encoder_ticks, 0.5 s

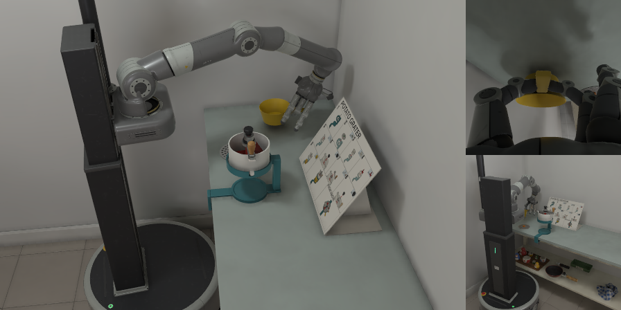R joints -7 73 7 48 -21 98 94, 679 181 76, -40 20 -89, -46 -89 0, 15, tips 0 -22 157, 30 106 171, 0 16 159, -30 100 174. Torso joints 783. Base. Camera 63 -1554 1212, 16 79 -60, 97 -22 -3
1970,2875,2125,2590,1814,3162,3120,15,0,-22,157,30,106,171,0,16,159,-30,100,174,783,0,0,2048

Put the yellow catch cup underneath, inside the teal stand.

2035,2672,2114,2843,1812,3133,3031,0,0,-3,147,30,99,175,0,-14,139,-30,95,176,783,0,0,2048
